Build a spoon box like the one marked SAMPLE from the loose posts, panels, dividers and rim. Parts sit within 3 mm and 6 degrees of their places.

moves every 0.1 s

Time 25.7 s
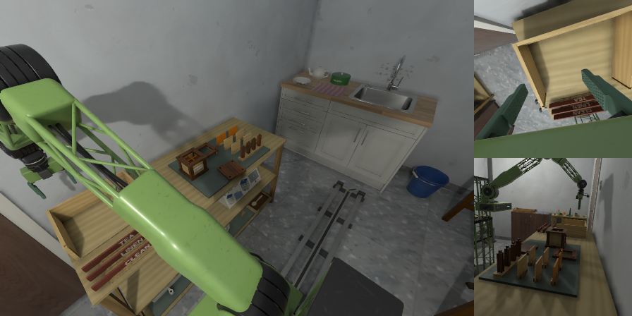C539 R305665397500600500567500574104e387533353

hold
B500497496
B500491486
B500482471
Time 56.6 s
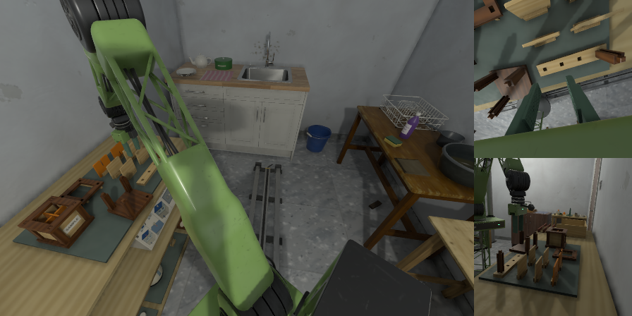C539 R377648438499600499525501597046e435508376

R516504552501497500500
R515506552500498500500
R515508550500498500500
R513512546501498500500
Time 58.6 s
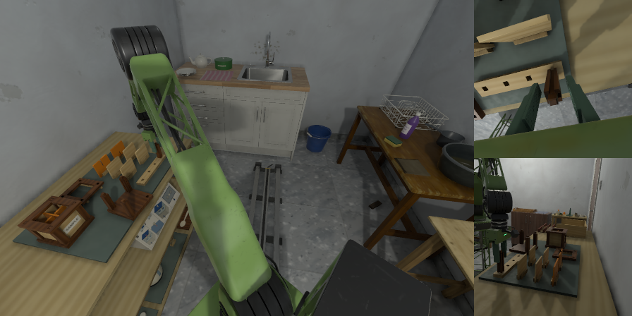C539 R388671474500600500519500598046e435530402

R500500500500500500460
R500500500500500500460
R500500500500500500460
R500499500500500500470
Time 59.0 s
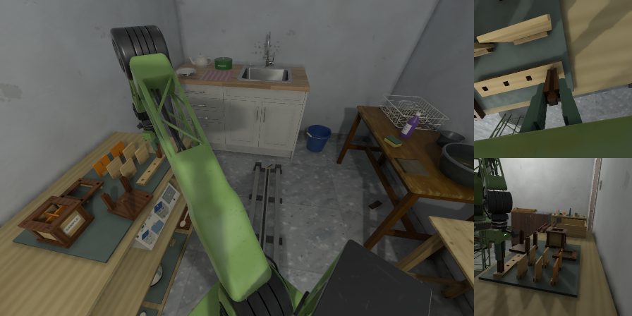C539 R388671474500600500519500598021e435530402

hold
hold
hold
hold
R500491500
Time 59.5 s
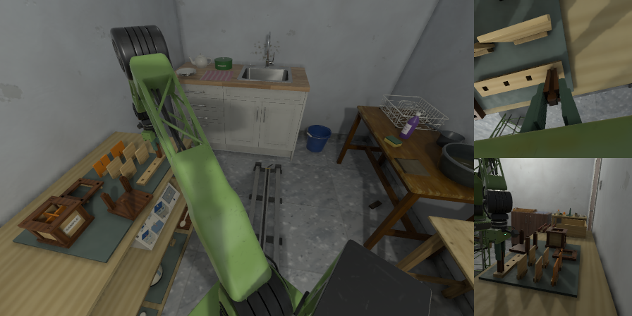C539 R388671474500600500519500598021e435530402

R500481497500499500500
R502473483500495500500
R503472468500489500500
R504477458500481500500
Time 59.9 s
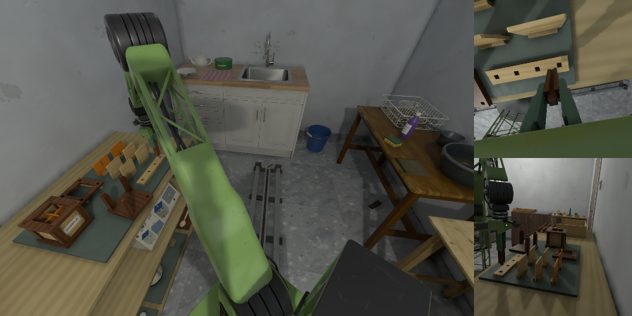C539 R388662469500600500513500599021e438521395

R505486454499474499500
R505493452499471499500
R504495451500470500500
R504496452500470500500
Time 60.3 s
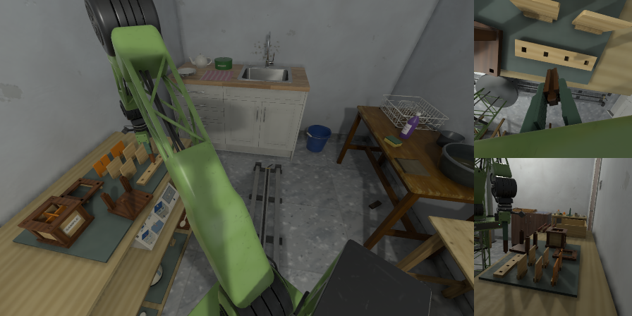C539 R390656446500600501468499595021e439510382

R504497452499471500500
R505498452499471500500
R505498452500471500500
R504500452500471500500
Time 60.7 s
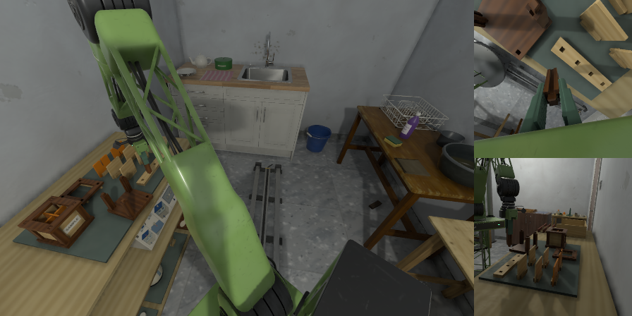C539 R392655425499600501430499572021e440501370

R504503451499471499500
R505508453499473499500
R504513457500477500500
R503518472500485500500
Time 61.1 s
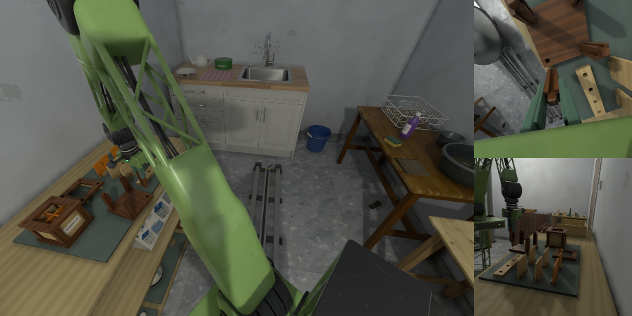C539 R394658407500600500409500542021e437497361

R501521487499494500500
R500517497499498500500
R500508499
hold
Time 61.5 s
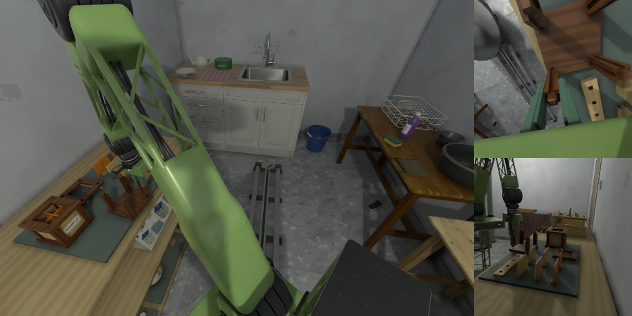C539 R395665401500600500405500532021e434500363

hold
hold
R500501501
R500504501500501500500
R500505500
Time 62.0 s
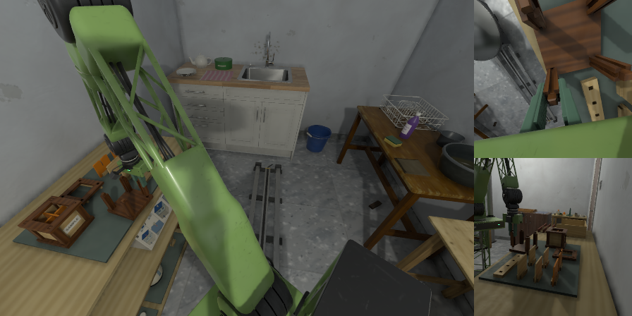C539 R395666401500600500405500533021e433501363

R500505500
R500506500
R500506500
R500506500
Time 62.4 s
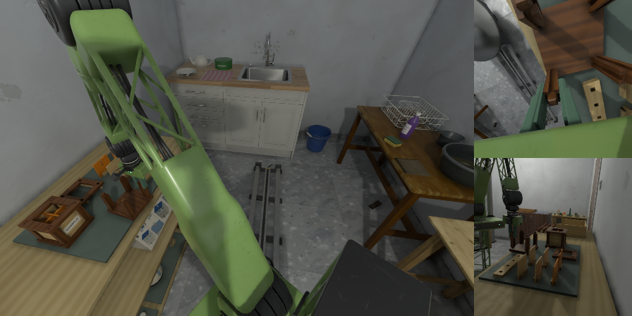C539 R395669401500600500406500533021e432502365

R500505500
R500505500
hold
hold
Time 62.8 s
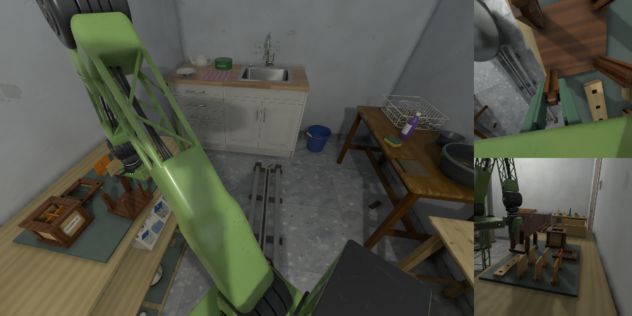C539 R395671401500600500406500533021e431503366

hold
hold
hold
R500500500500500500519
hold
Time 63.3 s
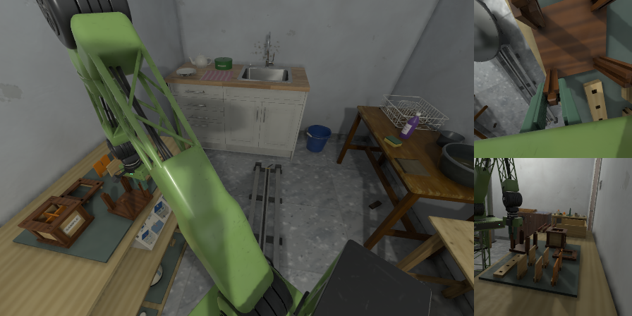C539 R395671401500600500406500533021e431503366

hold
hold
R500499501
R500492501
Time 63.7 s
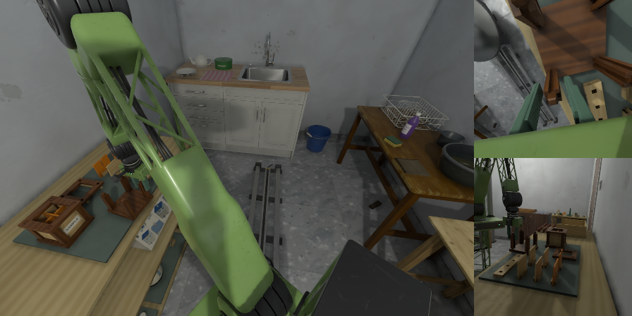C539 R395670401500600500406500533040e431503366

R500483500
R500468499
R497460502500500500492
R487466514500499500500
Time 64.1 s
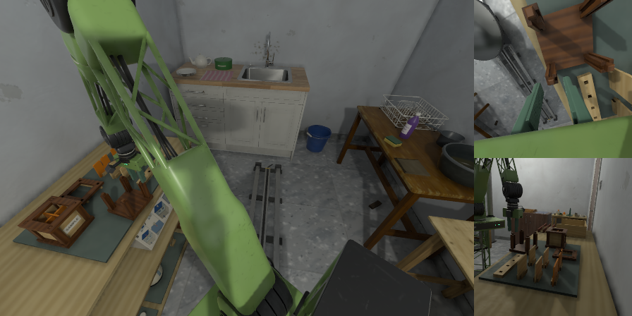C539 R393656403500600500406499533032e437496360

R476480527500497500500
R468494535500496499500
R466501537500496500500
R464507538500496500500
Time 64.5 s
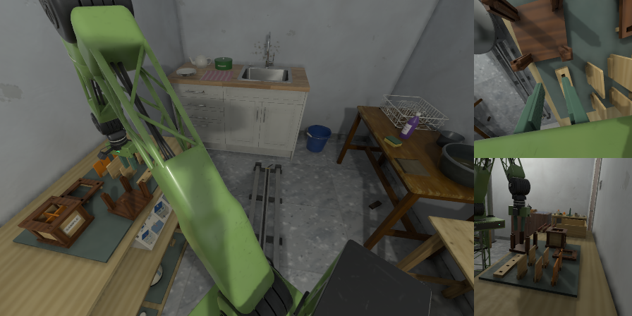C539 R380653418500600500404500527032e434501364

R465507538500496500500
R465508538500496501500
R466511537501496501500
R470515533501497500500
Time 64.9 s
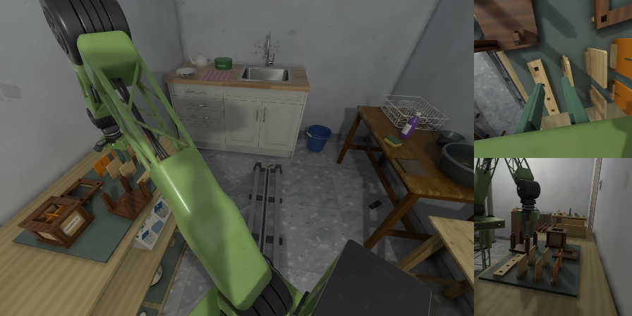C539 R365657434500600500402500521032e425513374

R474517527501497500500
R484518518
R492516508
R498510502500500501500
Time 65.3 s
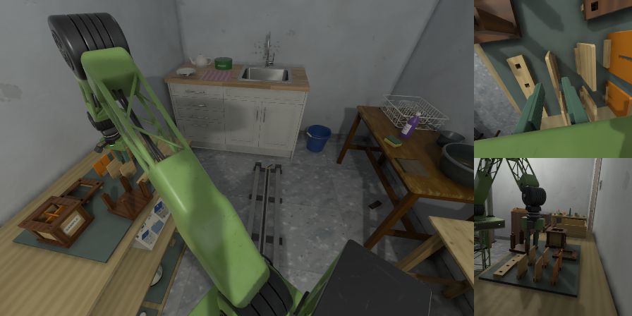C539 R358665440500600500402500519032e418522380

R499504501
R501501500
hold
R500500500
hold
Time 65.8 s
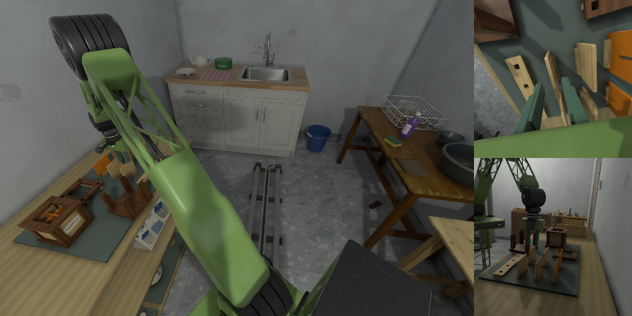C539 R358665441500600500402500519032e418523381

R500501500
R500506500
R500513499
R500521499
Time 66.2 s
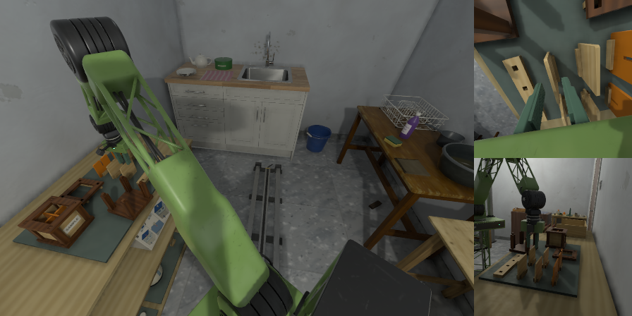C539 R358668440500600500402500519032e417524381

R500524500
R500520500
R500512500
hold
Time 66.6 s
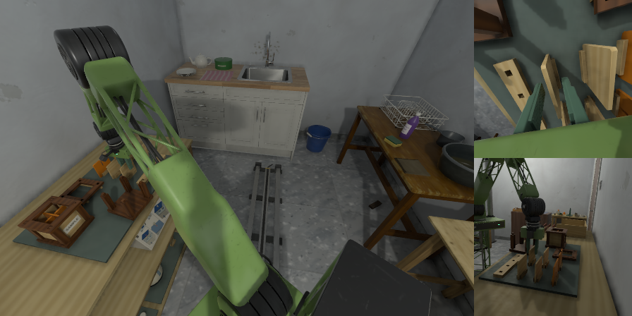C539 R358676440500600500402500519032e415529384

hold
R500500500500500500468
hold
hold
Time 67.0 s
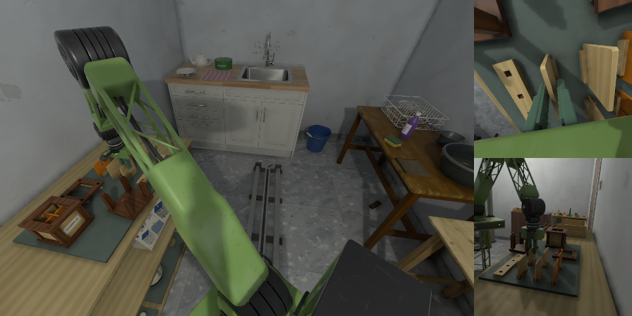C539 R358677440500600500402500519009e414529384

hold
hold
hold
hold
hold
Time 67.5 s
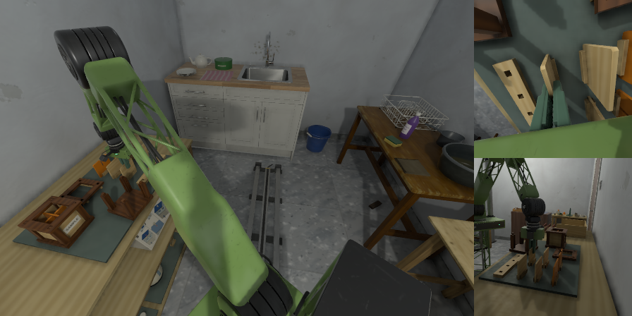C539 R358677440500600500402500519004e414529384

R500492500
R500482500
R501469498500500499500
R503459496500501498500
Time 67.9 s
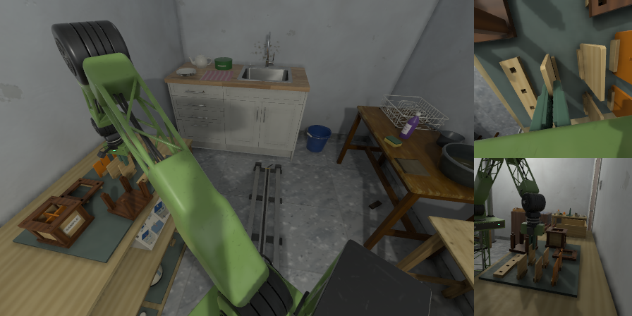C539 R359669440500600500402500519004e417525382

R507453489499502496500
R511454483499502494500
R515460475498503492500
R520465468498503492500
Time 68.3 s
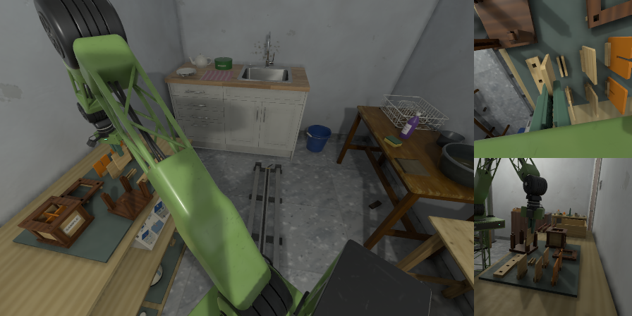C539 R363650433508600498403508523004e422513372

R522472462498503492500
R524479458497503492500
R526486456497503492500
R526490455497503492500
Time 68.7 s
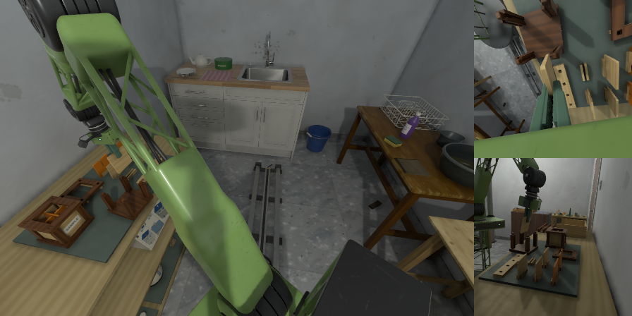C539 R374640415519598495406520527004e428503360

R526493454497503492500
R526497454497503492500
R525502457497503493500
R521509463498503494500
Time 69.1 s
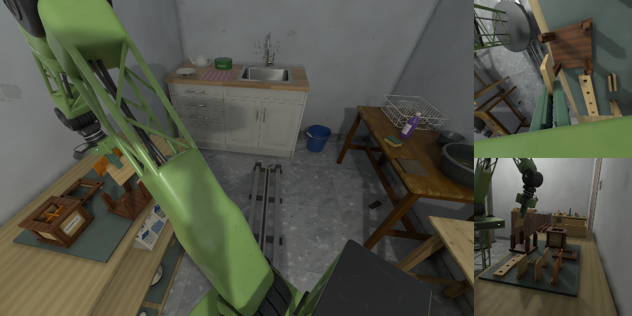C539 R384638398528595491409530530004e430496351

R512516477
R505519491
R501514499
R500507500
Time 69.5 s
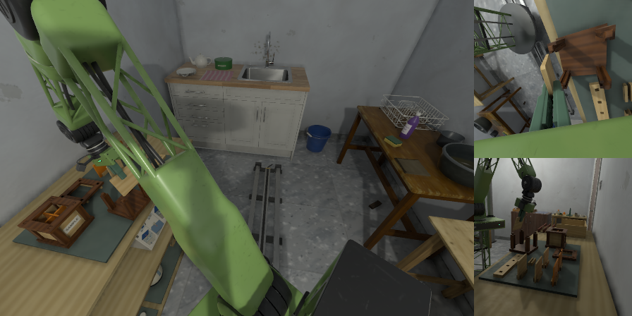C539 R388645390532594489411534531004e428498351

hold
hold
hold
R500504500499500499500
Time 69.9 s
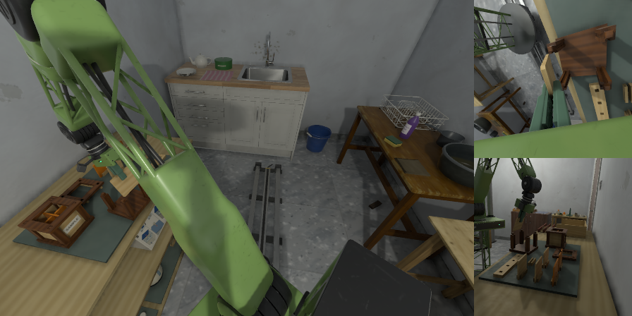C539 R388645390532594489411534531004e428498351

R500508500
R500510500
R500507500
R498505501
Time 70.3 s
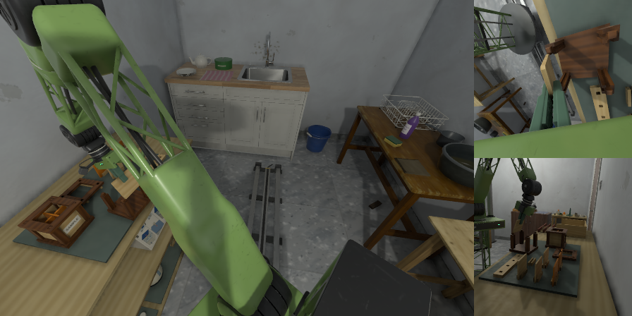C539 R388649390533594488411535531004e425500353

R497504501
R497504501
R497504501501500501500
R500502500502500506500
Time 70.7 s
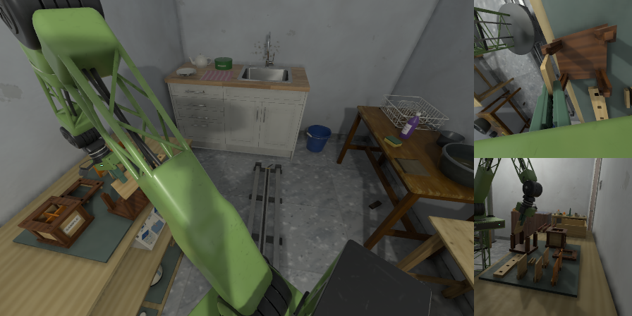C539 R387651390532594489411534531004e424501353

R504500498504500512500
R506500498505500515500
R505502498505500515500
R505505498505500514500
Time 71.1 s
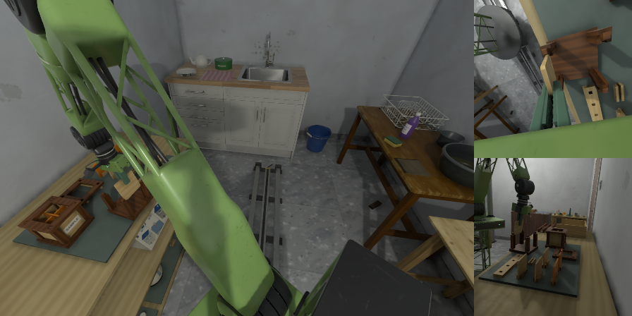C539 R389651389513599495407514533004e433495350

R506505498505500513500
R503503500503500508500
R501500500501500503500
hold
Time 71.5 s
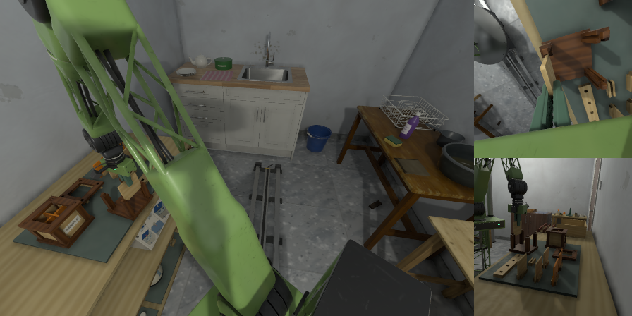C539 R390653389500600500406500533004e437492349

hold
R500507500
R500516500
R500526500
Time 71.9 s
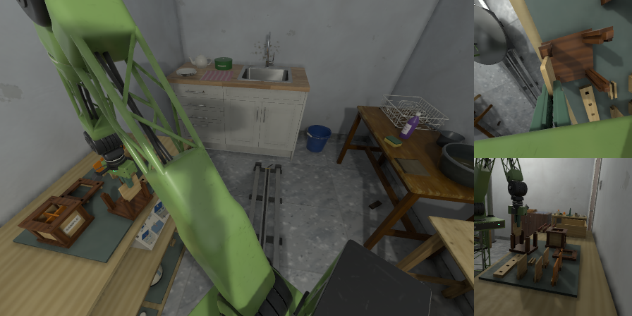C539 R390656389501600500406501533004e435493351

R500531500
R500531500
R500527500
R500519500
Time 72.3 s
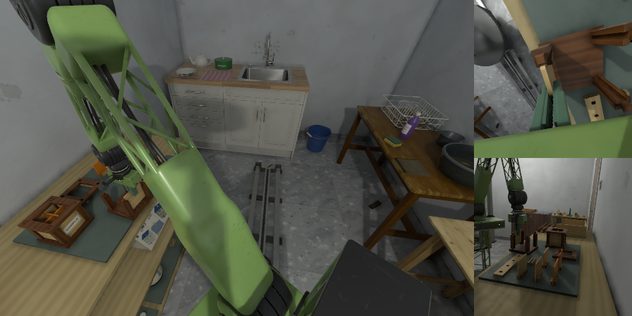C539 R390668389501600500406501533004e428501357

R500511500
R500504500
R500501500
hold
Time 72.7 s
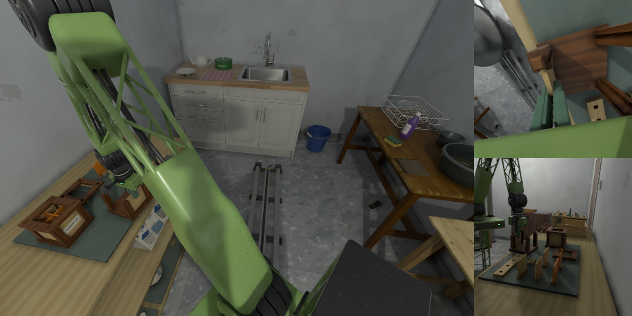C539 R390672389500600500406501533004e426503359

hold
R500500500500500500520
hold
hold
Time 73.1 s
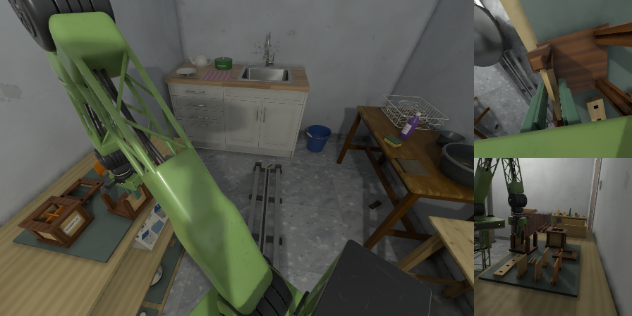C539 R390672389500600500406501533026e426503359

hold
hold
hold
R500495500
